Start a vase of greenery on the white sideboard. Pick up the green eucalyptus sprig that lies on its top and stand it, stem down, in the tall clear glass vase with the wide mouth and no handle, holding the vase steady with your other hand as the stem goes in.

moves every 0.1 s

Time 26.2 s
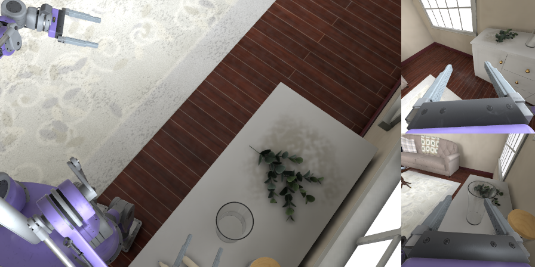C570 R501784270538534586592500460080e426712284 L418770432591541500498505400080e339714335

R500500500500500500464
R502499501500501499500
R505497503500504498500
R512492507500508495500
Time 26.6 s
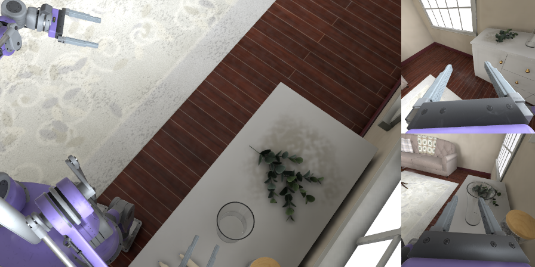C570 R503783271542533584590498456044e425712285 L418770432591541500498505400080e339714335

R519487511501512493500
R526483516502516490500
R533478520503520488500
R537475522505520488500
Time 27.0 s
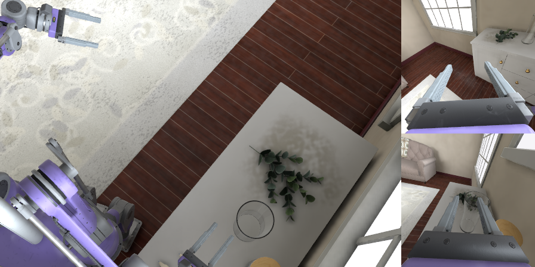C570 R516774279566522572575487435044e415713295 L418770432591541500498505400080e339714335

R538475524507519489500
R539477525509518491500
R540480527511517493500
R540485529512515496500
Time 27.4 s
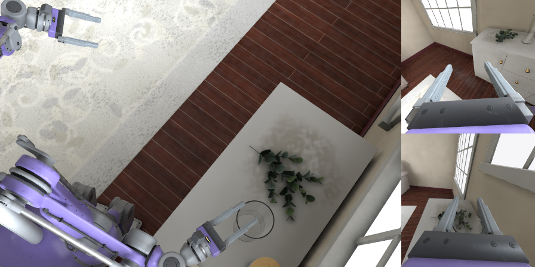C570 R533765291584504554554490416044e404714298 L418770432591541500498505400080e339714335

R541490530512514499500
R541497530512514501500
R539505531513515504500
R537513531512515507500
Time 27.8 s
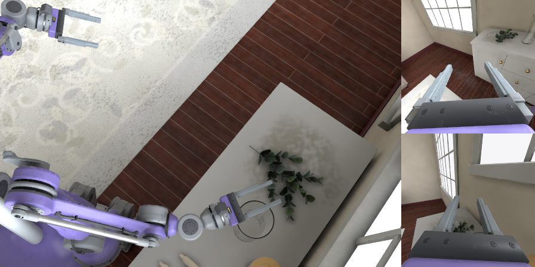C570 R551765304594499535535508407044e407713293 L418770432591541500498505400080e339714335

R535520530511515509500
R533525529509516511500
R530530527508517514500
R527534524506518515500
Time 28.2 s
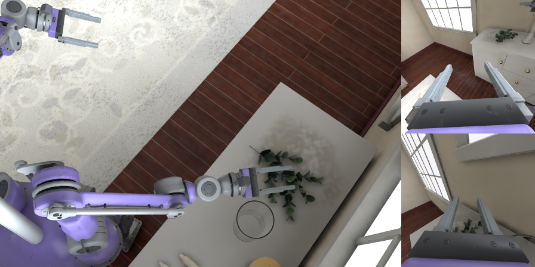C570 R565777316598513511507525404044e420712292 L418770432591541500498505400080e339714335

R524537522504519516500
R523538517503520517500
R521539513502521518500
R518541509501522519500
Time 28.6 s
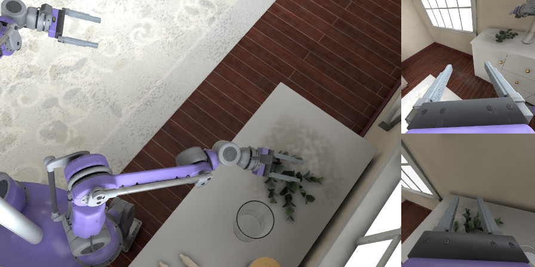C570 R575794323591538482471527408044e436717300 L418770432591541500498505400080e339714335

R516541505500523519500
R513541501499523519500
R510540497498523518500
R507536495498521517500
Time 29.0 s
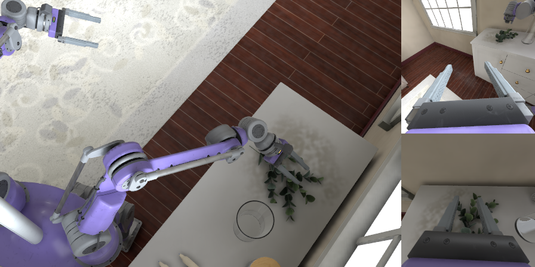C570 R581812323566560454436512424044e455728310 L418770432591541500498505400080e339714335

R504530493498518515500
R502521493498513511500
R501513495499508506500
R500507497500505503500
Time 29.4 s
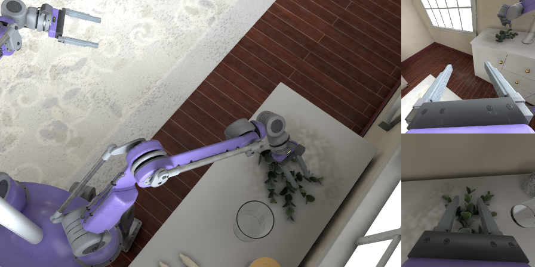C570 R582820321548567443423501437044e466738315 L418770432591541500498505400080e339714335

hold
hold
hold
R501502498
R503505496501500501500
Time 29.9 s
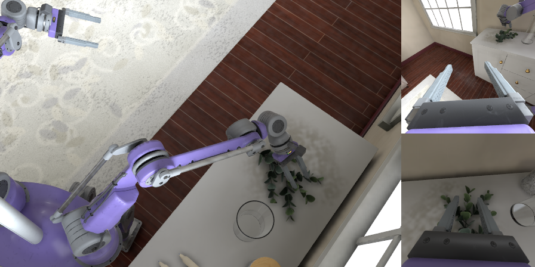C570 R582821321547567442422500437044e467739315 L418770432591540500498505400080e339714335

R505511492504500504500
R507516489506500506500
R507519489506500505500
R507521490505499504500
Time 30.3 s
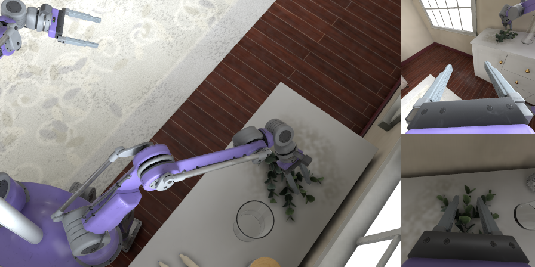C570 R584827317542574447422500438044e470741313 L418770432591540500498505400080e339714335

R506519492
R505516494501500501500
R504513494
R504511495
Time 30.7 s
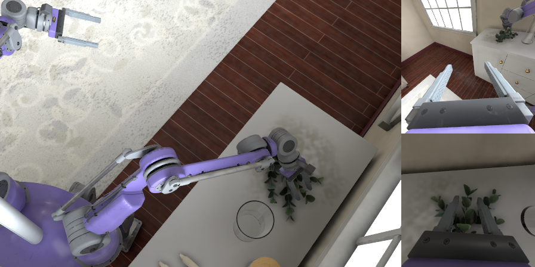C570 R587835313540576449422499437044e474745312 L418770432591541500498505400080e339714335

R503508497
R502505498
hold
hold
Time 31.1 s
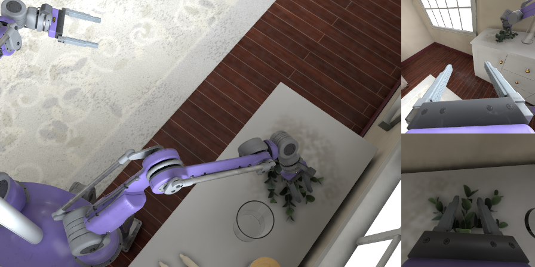C570 R588837312540576449422499437044e475746312 L418770432591540500498505400080e339714335

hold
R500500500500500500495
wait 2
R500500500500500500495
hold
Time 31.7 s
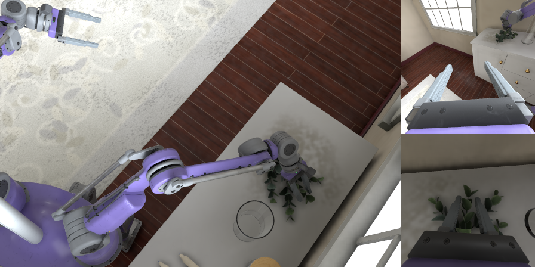C570 R588837312540576450422499437034e475746312 L418770432591540500498505400080e339714335

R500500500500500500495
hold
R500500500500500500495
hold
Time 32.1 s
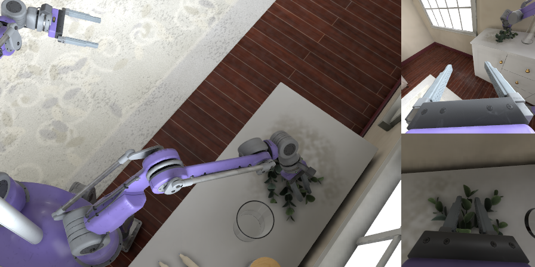C570 R588837312540576449422499437031e475746312 L418770432591540500498505400080e339714335

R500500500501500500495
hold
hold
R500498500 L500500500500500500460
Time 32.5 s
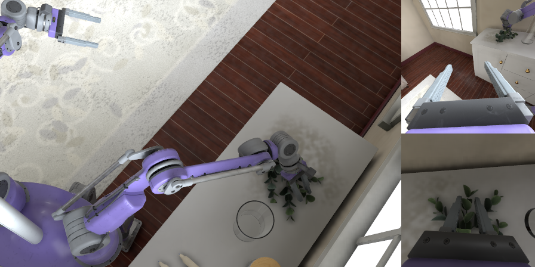C570 R588837312540577450422500437031e475746312 L418770432591540500498505400080e339714335

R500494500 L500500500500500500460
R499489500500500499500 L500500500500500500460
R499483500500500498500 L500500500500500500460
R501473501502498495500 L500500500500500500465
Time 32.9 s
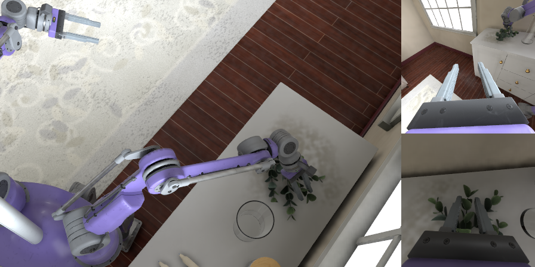C570 R587831312542576450423502437031e473743311 L418770432591541500498505400040e339714335

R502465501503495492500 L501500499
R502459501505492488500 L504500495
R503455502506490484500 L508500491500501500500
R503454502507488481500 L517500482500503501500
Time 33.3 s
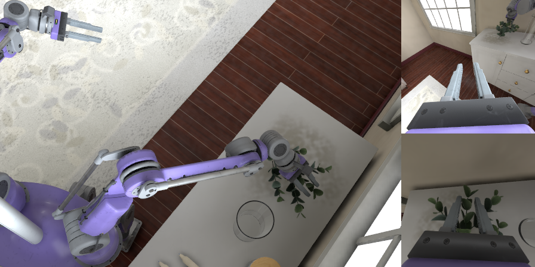C570 R589812313563568463434522428031e462731307 L421770429591541499497505400027e339714334

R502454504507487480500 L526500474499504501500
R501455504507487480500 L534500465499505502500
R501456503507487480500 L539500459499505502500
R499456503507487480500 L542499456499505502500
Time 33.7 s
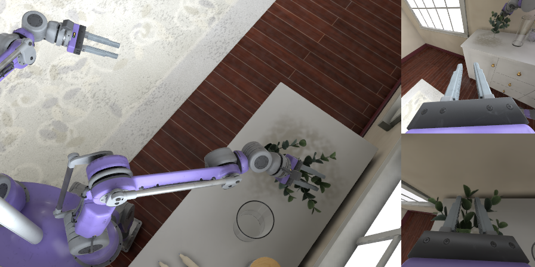C570 R589792315586548484459547421031e447721300 L436770413590543492489503401027e338713329

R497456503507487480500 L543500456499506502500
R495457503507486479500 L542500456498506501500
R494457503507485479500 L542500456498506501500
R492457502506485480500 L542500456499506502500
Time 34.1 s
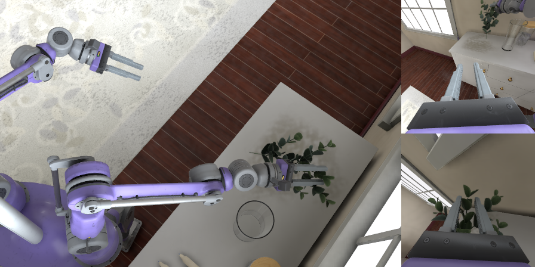C570 R586773316598520508493562422031e436716296 L455770393588545483480501402027e338713327

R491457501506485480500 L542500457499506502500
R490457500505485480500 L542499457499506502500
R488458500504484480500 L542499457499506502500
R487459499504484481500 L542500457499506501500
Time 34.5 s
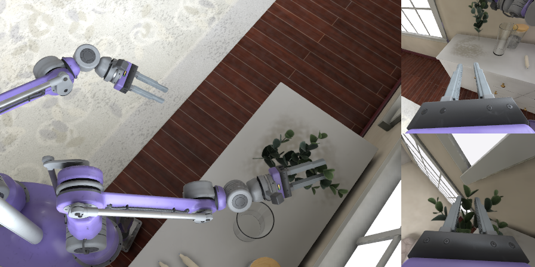C570 R581754316595490531530564429031e432714293 L474770374584548475472499404027e341713329

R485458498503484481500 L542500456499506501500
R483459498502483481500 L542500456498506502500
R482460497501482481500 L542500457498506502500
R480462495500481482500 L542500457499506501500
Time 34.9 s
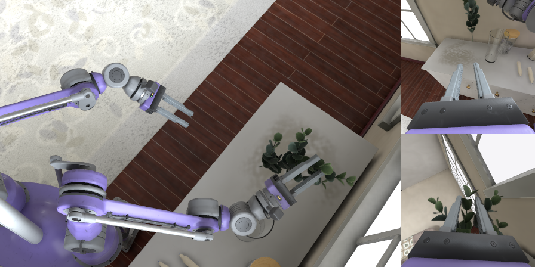C570 R574736315577465553563552443031e434714291 L493770354580549466463496407027e350715332

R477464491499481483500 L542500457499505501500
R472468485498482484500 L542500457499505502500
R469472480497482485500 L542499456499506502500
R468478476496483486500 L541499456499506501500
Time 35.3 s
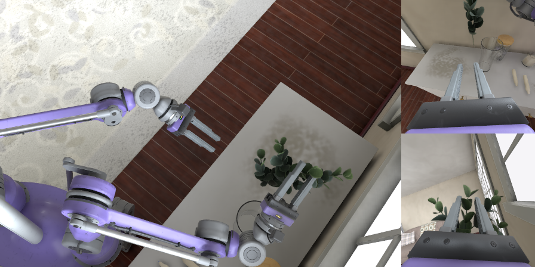C570 R561723308550454573586533462031e437715288 L512770335575551459455494411027e364720333

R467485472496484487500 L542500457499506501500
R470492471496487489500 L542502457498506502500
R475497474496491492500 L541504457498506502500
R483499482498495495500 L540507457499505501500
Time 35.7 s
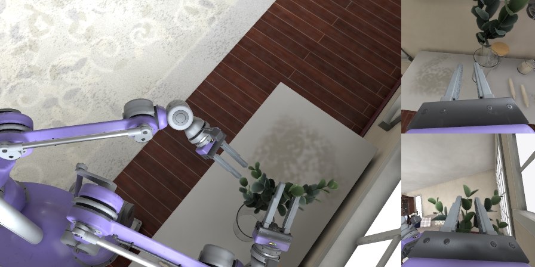C570 R549720296531453583595519475031e441716283 L530771315570552451448490415027e382729331

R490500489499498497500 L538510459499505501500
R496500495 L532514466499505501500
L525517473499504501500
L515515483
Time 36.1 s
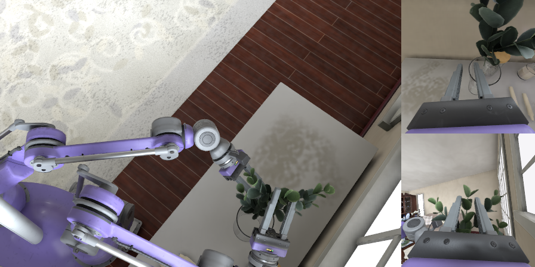C570 R547721294529453583596517476031e441716282 L543778301565553446442488419027e398744327

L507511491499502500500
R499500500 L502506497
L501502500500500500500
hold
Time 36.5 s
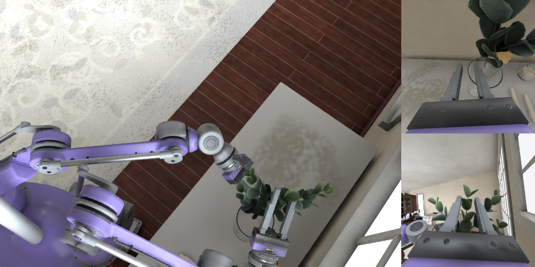C570 R547721294529453583596517476031e441716282 L544780299565553445442488420027e400747326

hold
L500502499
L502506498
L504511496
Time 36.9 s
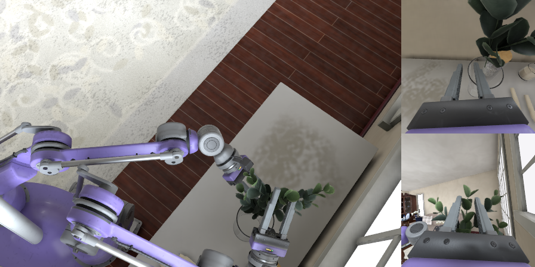C570 R547721294529453583596517476031e441716282 L545782299565553445442488420027e401747326

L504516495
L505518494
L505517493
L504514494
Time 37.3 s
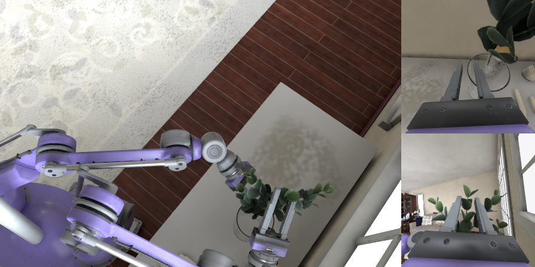C570 R547721294529453583596517476031e441716282 L547789296565553445442488420027e403750325

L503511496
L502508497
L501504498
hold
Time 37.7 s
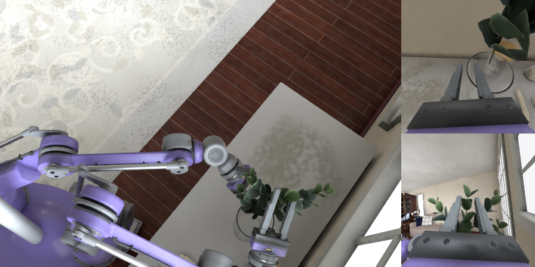C570 R547721294529453583596517476031e441716282 L548792295565553445442488420027e404751324

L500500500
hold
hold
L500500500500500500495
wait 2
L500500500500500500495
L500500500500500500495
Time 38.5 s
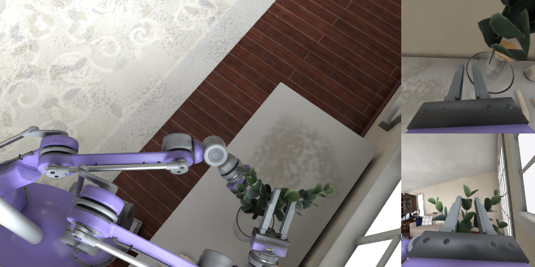C570 R547721294529453583596517476031e441716282 L548792295565553445442488420019e404751324

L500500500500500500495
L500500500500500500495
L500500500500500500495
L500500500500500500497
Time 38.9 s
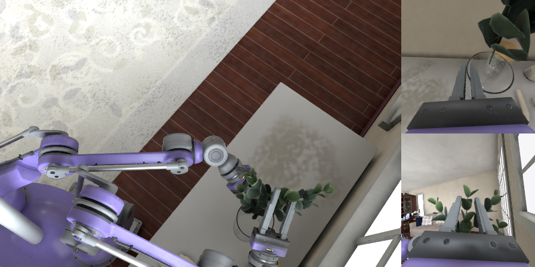C570 R547721294529453583596517476031e441716282 L548792295565553445442488420009e404751324

L500500500500500500497
hold
L500500500
hold
L500500500500500500497
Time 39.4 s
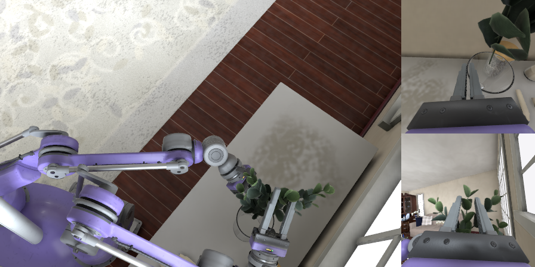C570 R547721294529453583596517476031e441716282 L548792295565553445441488420006e404751324

hold
hold
R500504498 L500500500500500500504
R499511496
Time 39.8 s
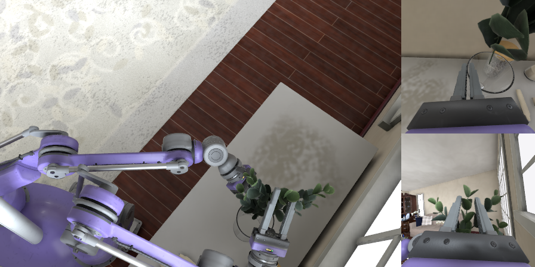C570 R547721293529453583596517476031e441716282 L548792295565552445441488420005e404751324

R498520494
R498529492
R499534492
R500535493500499500500
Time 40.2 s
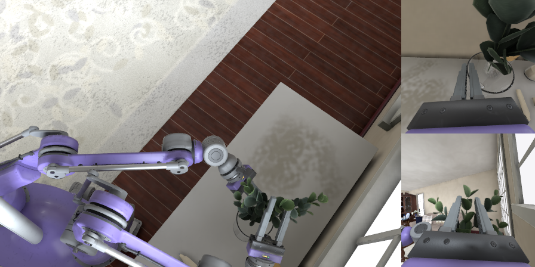C570 R546733290529452583596517476031e447718279 L548792295565552445441488420005e404751324

R500535495
R500533497
R500526499
R501519499
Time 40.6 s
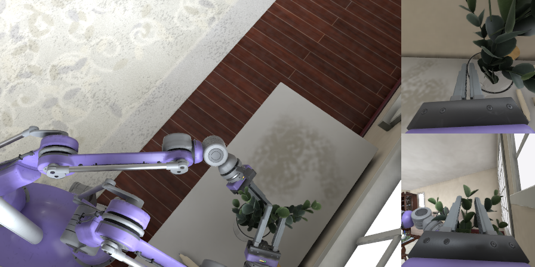C570 R546747288528452583596517477031e455722275 L548792295565553445441488420005e404751324

R501515500
R501511500
R501507500
R500505500
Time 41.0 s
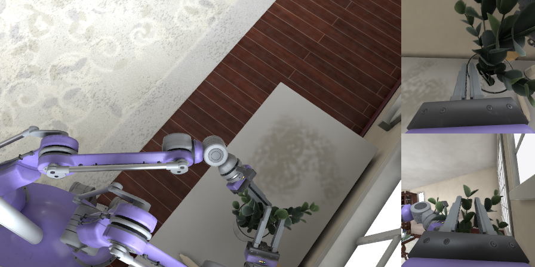C570 R547752288528452583596517477031e459725274 L548792295565553445441488420005e404751324

hold
hold
hold
R500500500500500500516
hold
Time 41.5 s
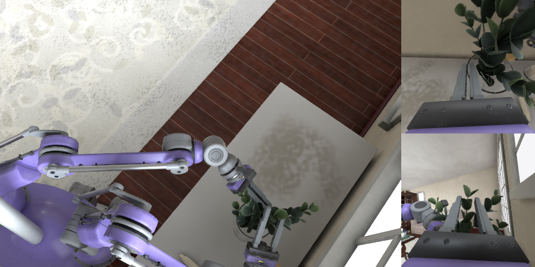C570 R546753288528453583596517477032e459725273 L548792295565553445441488420005e404751324

hold
hold
hold
hold
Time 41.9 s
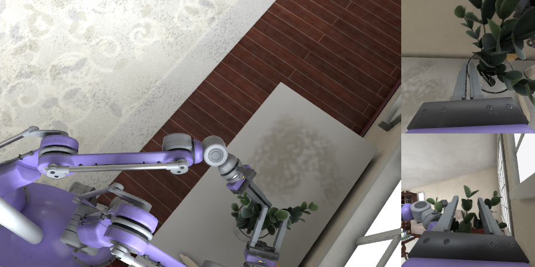C570 R546753288528453583596517477047e459725273 L548792295565553445441488420005e404751324

R499501497 L500500500500499500512
R498502493
R496504487
R494506480
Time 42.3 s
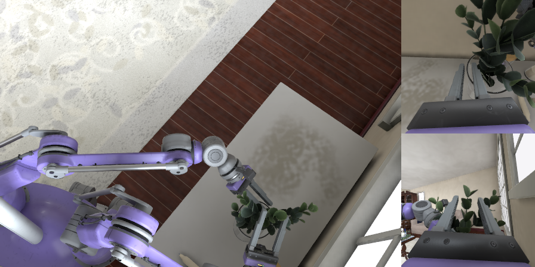C570 R545754285528453583596517477047e460725272 L548792295565553445442488419017e403751324

R492508472
R489509465
R486505462 L500498501
R485501464 L499495502
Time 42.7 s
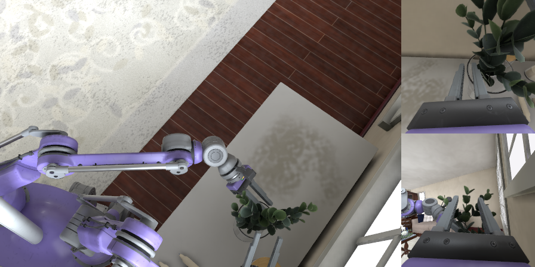C570 R541757271529453583596517477047e461727264 L548792295565553445442488419017e403751324

R487498474 L497490504
R491498484 L495486506
R496498493 L493480509
L492476513
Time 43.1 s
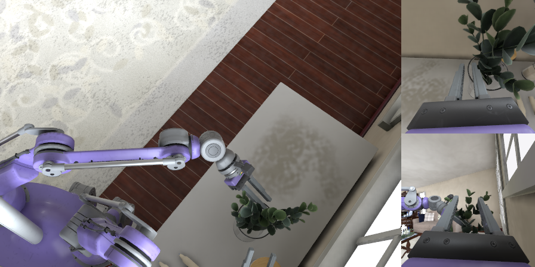C570 R537757262529453583596517477047e460728261 L546785298565553445442488419017e401748325

L491475519
L491476526
L492480529
L493485528
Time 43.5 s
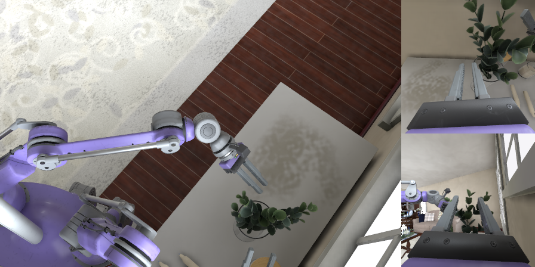C570 R537756263528453583596517477047e460728261 L542775308565553446442488419017e398745329

L495490521
L498494512
L499498505
hold
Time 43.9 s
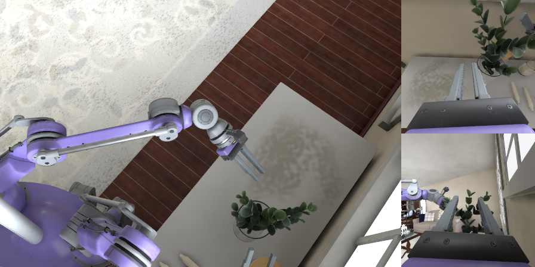C570 R537756263528453583596517477047e460728261 L541772315565553445442488419017e398745331

L500500500
hold
hold
hold
